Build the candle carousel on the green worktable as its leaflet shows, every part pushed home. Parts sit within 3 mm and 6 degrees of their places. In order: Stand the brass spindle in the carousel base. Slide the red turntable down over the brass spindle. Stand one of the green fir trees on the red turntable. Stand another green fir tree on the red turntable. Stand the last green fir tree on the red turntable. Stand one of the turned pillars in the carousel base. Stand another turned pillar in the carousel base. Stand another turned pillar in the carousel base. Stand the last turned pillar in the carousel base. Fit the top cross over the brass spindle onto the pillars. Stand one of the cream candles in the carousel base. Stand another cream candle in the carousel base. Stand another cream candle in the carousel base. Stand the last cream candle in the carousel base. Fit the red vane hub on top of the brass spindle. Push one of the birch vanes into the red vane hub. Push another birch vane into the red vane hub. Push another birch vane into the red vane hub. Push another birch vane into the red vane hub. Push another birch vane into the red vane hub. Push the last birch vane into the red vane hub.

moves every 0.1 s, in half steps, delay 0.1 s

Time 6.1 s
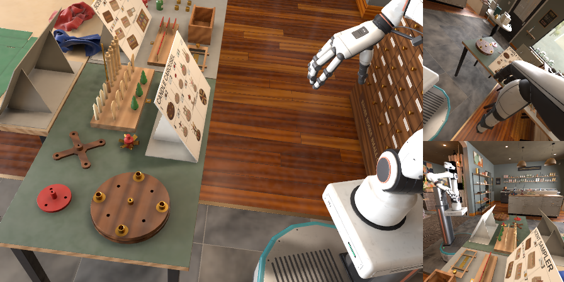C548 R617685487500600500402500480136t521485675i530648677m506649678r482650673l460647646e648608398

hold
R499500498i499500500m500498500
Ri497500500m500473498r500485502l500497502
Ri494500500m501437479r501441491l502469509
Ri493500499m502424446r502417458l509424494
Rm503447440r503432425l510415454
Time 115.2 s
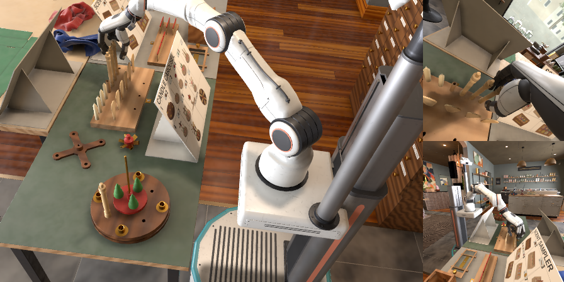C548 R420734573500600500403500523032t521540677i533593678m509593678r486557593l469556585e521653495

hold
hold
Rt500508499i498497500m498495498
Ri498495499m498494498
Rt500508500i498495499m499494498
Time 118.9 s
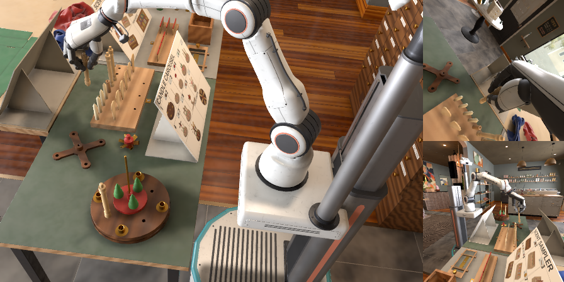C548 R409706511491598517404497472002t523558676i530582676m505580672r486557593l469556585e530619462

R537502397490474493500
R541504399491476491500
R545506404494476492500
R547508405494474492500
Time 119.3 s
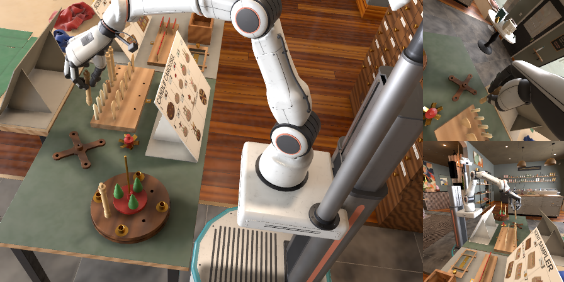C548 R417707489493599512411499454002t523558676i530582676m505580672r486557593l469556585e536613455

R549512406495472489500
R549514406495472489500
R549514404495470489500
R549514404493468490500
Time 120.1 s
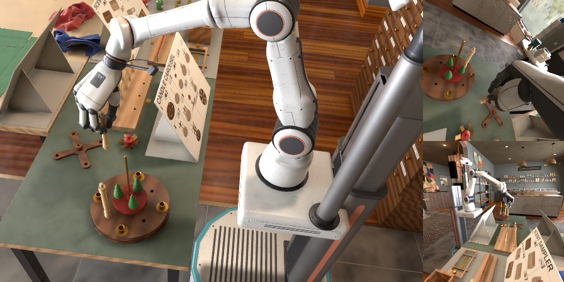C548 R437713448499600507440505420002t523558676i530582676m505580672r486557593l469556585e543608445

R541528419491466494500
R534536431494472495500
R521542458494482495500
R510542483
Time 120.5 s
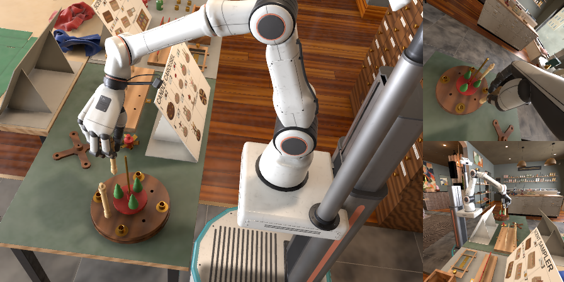C548 R446719431502600503462504408002t523558676i530582676m505580672r486557593l469556585e542608442

R503528498
hold
hold
hold
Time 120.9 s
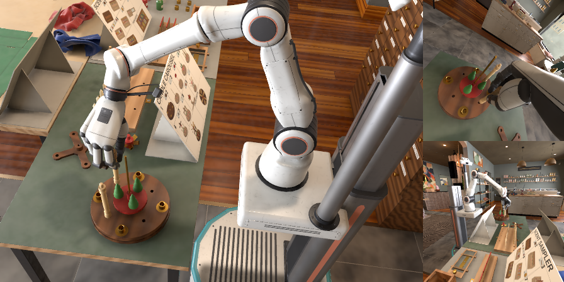C548 R447725428504600501465502407002t523558676i530582676m505580672r486557593l469556585e538610442

hold
hold
R502498503
hold
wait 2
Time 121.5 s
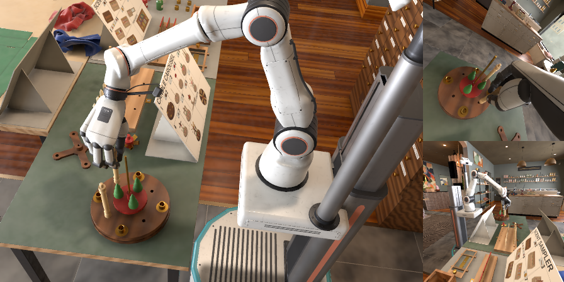C548 R447725428504600501464502407002t523558676i530582676m505580672r486557593l469556585e538610442

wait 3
R506510501
R507518500
R506514501
R503502500
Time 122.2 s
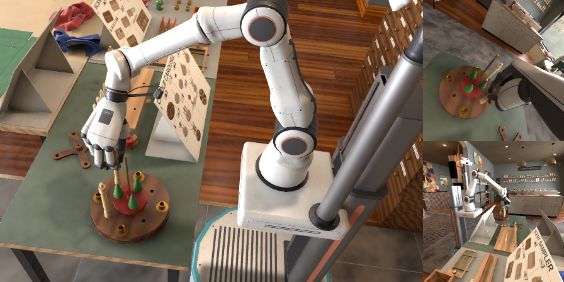C548 R447728428504600501464502407002t523558676i530582676m505580672r486557593l469556585e538610443

hold
hold
R502504499
R500508497
R502512496
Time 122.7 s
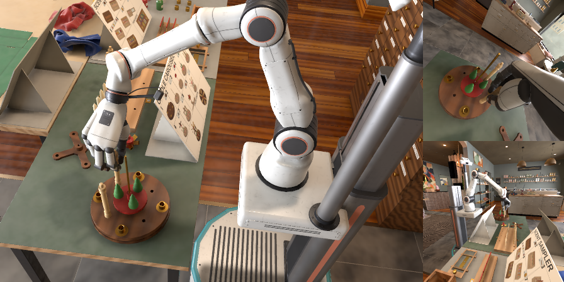C548 R447728428503600501464502407002t523558676i530582676m505580672r486557593l469556585e537610443

R503510498
R503506500
hold
hold
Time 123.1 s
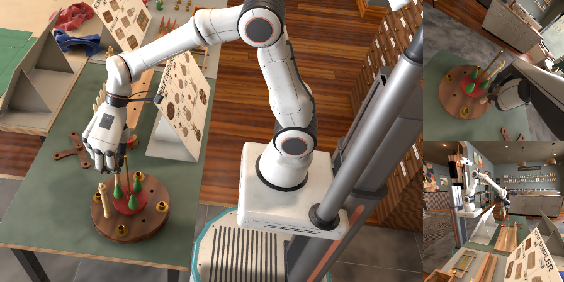C548 R447731428504600501464502407001t523558676i530582676m505580672r486557593l469556585e536611443

hold
R503506500
R503512500
R503510500
hold
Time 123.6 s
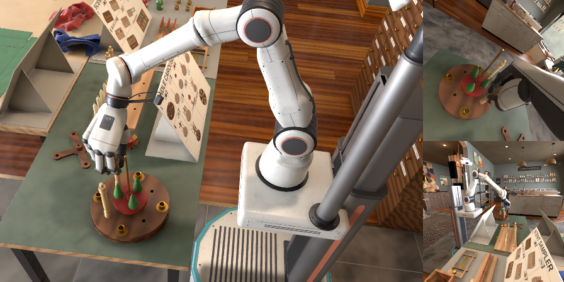C548 R447732428503600501464502407001t523558676i530581676m505580672r486557593l469556585e536611443

hold
R503504500t499505498i500498499m500498499
R503502500t499500500i500500501m500500501
Rt500499500i500501500m500501500
Rt500499500i500502500m500502500
Rt500498500i500502500m500502500
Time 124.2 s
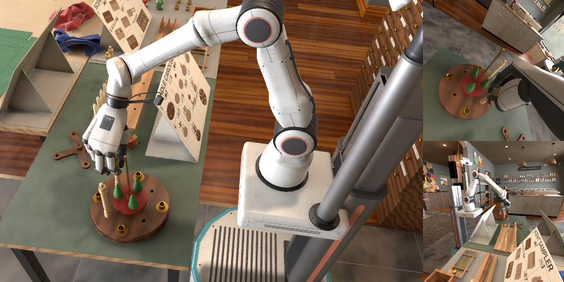C548 R447732428503600501464502407004t523556676i531582676m505580672r486557593l469556585e536611443

R503494500t500498500i500503500m500503500
R503476500t499487500i501510501m501512503
R501454502t499486500i502511501m502513504
R501428502m503510504
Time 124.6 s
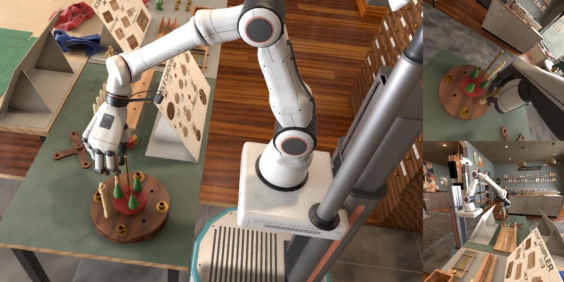C548 R447729428503600501464502407020t522548676i531590677m506589674r486557593l469556585e536611443

R501412504i502502501
R496408518500508500500t500498501i501498501m501500502
R489418540500516497500m501498501
R483442569500526497500
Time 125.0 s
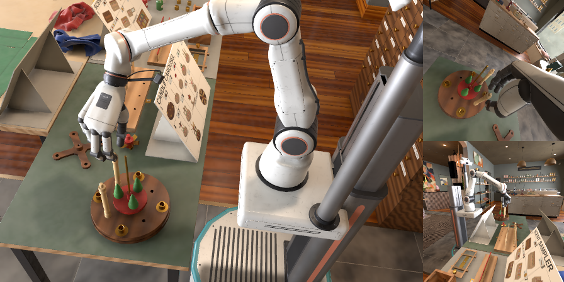C548 R447714429503600501462502407033t522540676i533594678m508596677r486557593l469556585e544607442

R479470591502532496500
R478488604502536496500
R477492605502536499500
R477494605502534499500
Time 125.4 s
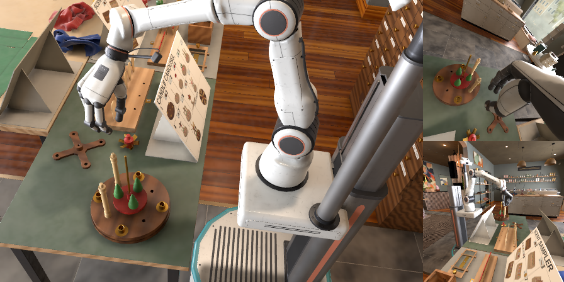C548 R442705450506600500440504420032t522540677i533593678m509594678r486557593l469556585e545607445

R476496608503532498500
R478498607504530499500
R476498608504530502500
R478498607504528502500
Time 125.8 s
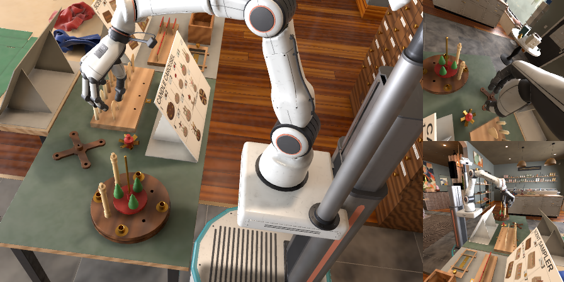C548 R437704470507600499424505435032t522540677i533593678m509594678r486557593l469556585e542610452

R478500607504526502500
R480502606504526502500
R481502607504526502500
R481502607504528502500
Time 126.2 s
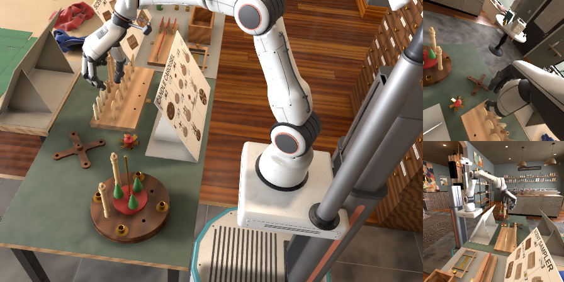C548 R431704496507600499412505454032t522540677i533593678m509594678r486557593l469556585e537614460

R481504607505528504500
R482504606505528504500
R482504606505528504500
R481506607505530504500
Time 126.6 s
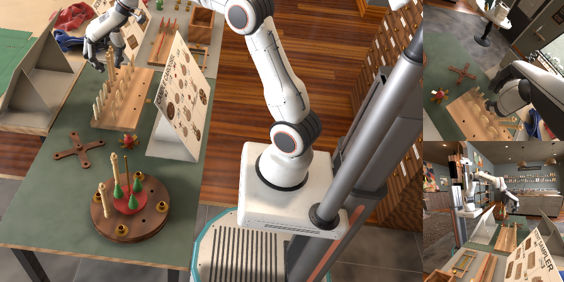C548 R427705516506600499405505471032t522540677i533593678m509594678r486557593l469556585e532620469

R482508606503532505500
R482508606503532505500
R484510605505534504500
R483514603505536504500
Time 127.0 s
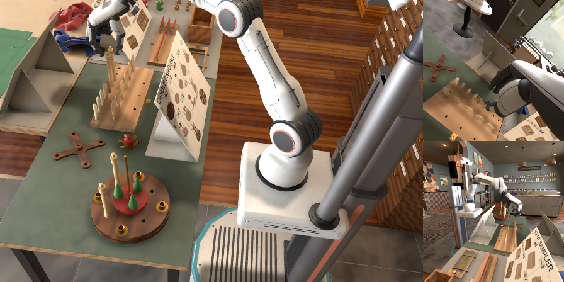C548 R422707542504600499400504497032t522540677i533593678m509594678r486557593l469556585e528629478

R485522596505536507500
R489546577505530507500
R493572552503520505500
R495590523502510503500
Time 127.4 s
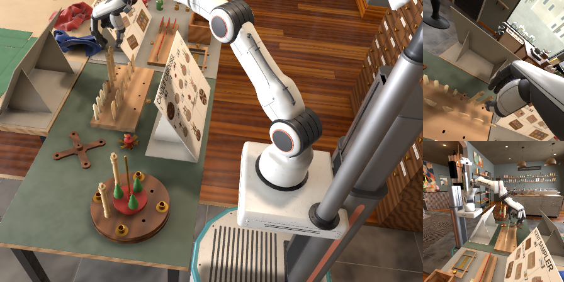C548 R419714561501600499402501520032t522540677i533593678m509594678r486557593l469556585e524639486

R499592506504504502500
R502576499
R502556496
R502528496
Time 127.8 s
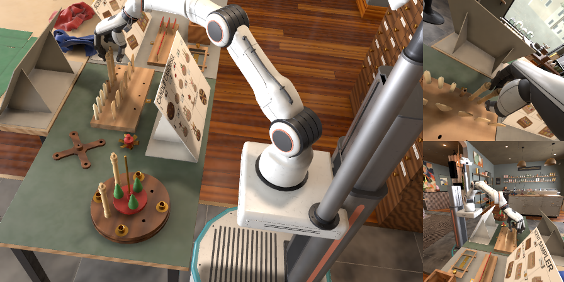C548 R419731564500600499403501523032t522540677i533593678m509594678r486557593l469556585e522644489

hold
hold
hold
hold
hold
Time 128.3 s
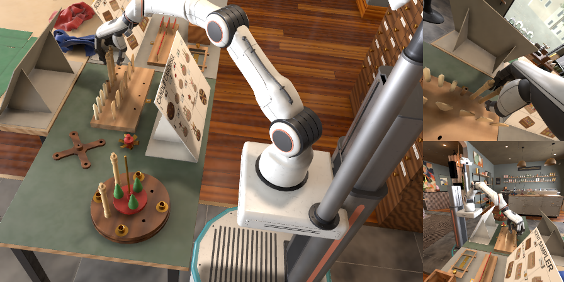C548 R419735563500600500403500523032t522540677i533593678m509594678r486557593l469556585e522644489

hold
R502498496
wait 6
R499494498
R497492500
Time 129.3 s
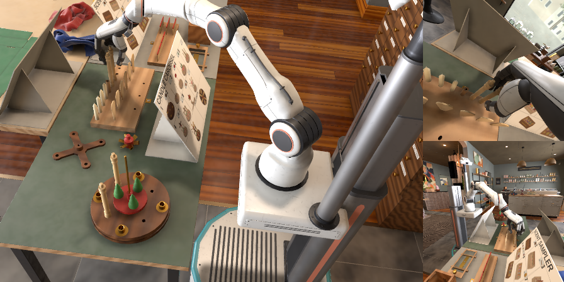C548 R419735563500600500403500523032t522540677i533593678m509594678r486557593l469556585e522644489

hold
hold
hold
Rt500506500i498497500m499497500
Rt500508500i498494499m498494498
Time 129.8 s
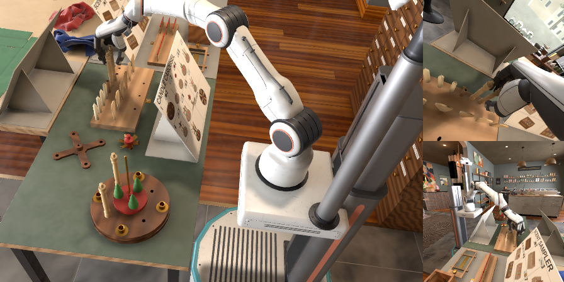C548 R418734563500600500403500523032t522540677i533593678m509593678r486557593l469556585e521645489

Rt500508499i498494498
Rt501509499i499494499m499494498
Rt501509498i499494498m499494497
Rt501508499m499494498
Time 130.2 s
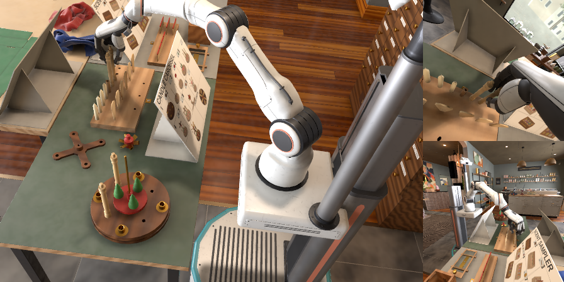C548 R418734563500600500403500523016t522549676i531586676m507587676r486557593l469556585e521645489

Rt501508498i500494498m499495497
Rt501508499m499495498
Rt500509498m499495498
Rt499509497i499496499m500495498
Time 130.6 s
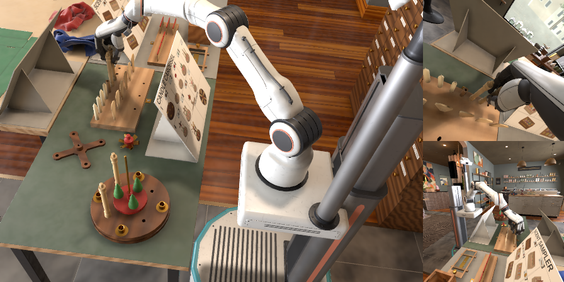C548 R418734563500600500403500523002t524557676i531580675m505582673r486557593l469556585e521645489

Rt499512496
Rm501495497
R500496497i499495498
R500492497
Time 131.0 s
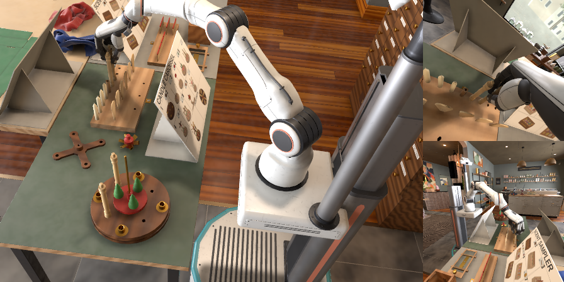C548 R418734563500600500403500523000t524559675i530580675m505582673r486557593l469556585e521645489

R500484500
R502472499
R503460498501500502500
R506440501502498503500
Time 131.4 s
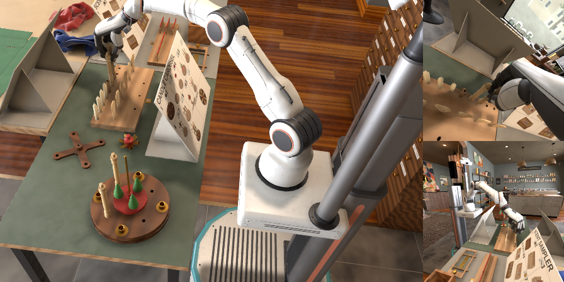C548 R418731563500600500403500523000t524559675i530580675m505582673r486557593l469556585e522644489

R511424505504496502500
R521406509510492503500
R531398505515486504500
R537400483517480503500
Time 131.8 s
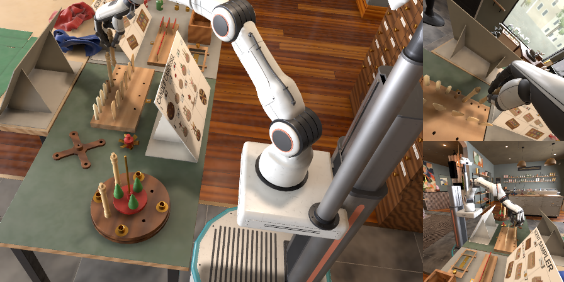C548 R421713565497600506402496518000t524559675i530580675m505582673r486557593l469556585e525638487

R537410456516474498500
R534430427513470493500
R530450407506468488500
R526468395502468486500
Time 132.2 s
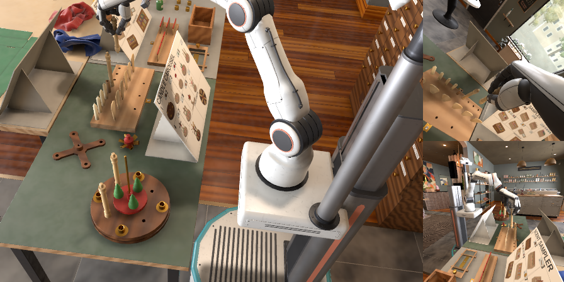C548 R428696555496598517400496498000t524559675i530580675m505582673r486557593l469556585e534624478

R524476392501470487500
R523482390498472487500
R521486389496472488500
R521490389495472489500
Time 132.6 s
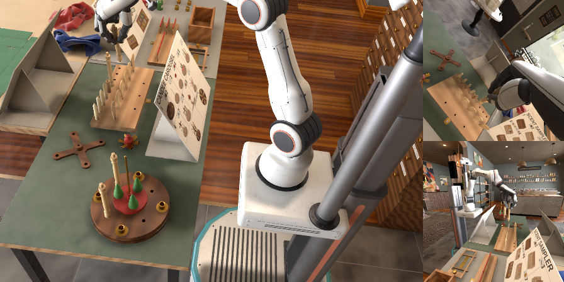C548 R433691532500598519403505476000t524559675i530580675m505582673r486557593l469556585e540615467

R521490389493472490500
R521490389491474491500
R520492390493474493500
R520492390491474494500
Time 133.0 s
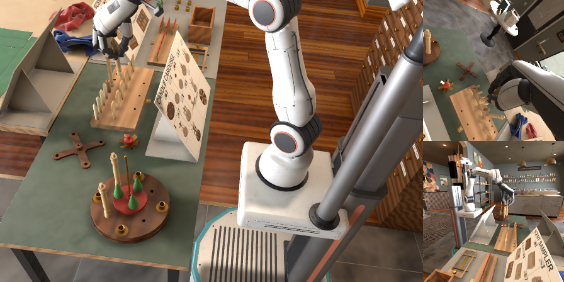C548 R438689509502599516410509457000t524559675i530580675m505582673r486557593l469556585e545610457

R518490391490476497500
R518488391489476498500
R517488390487476499500
R514488389487478502500
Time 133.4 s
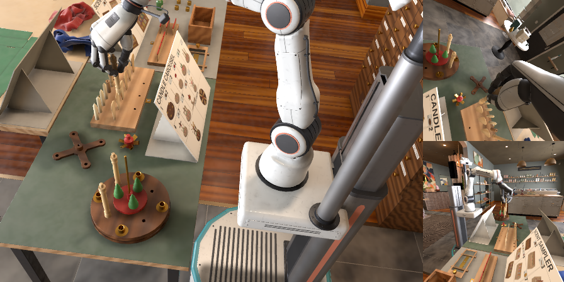C548 R442687485500599511420507440000t524559675i530580675m505582673r486557593l469556585e551606450

R514486392488478504500
R515486391486478505500
R515486391486478505500
R516486392485478506500
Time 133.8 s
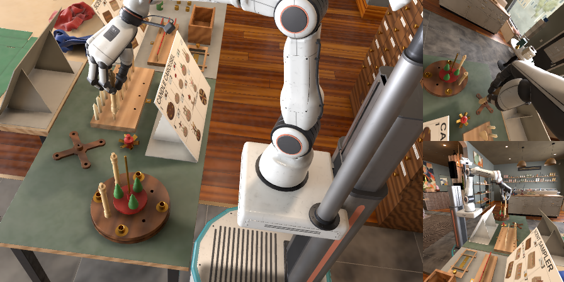C548 R444684461495600503431499428000t524559675i530580675m505582673r486557593l469556585e557604443

R516486392486478508500
R519488393486478508500
R522490393485478506500
R523494395485476506500
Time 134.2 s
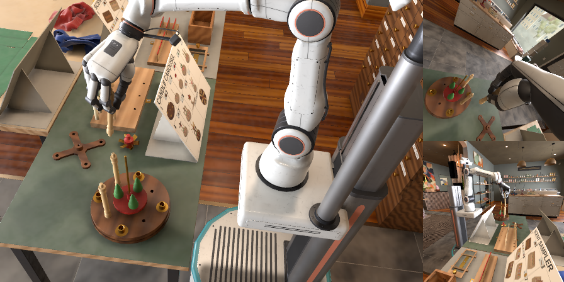C548 R448682438490599494444489418000t524559675i530580675m505582673r486557593l469556585e563602439

R525500394487474507500
R530512395491472504500
R534524400492470503500
R536544410497468500500
